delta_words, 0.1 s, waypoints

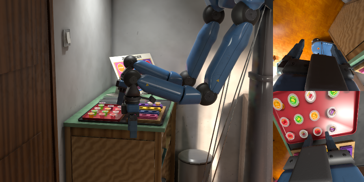R -84 448 1969, -24 97 5, 18 0 98, 45. L -15 467 1494, 0 100 0, -10 0 99, 94. Base. Camera 524, 0 19 98, 100 -1 0

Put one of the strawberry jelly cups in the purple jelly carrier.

R left 6 down 7 near 3 tipaway 0 L right 0 B500500500
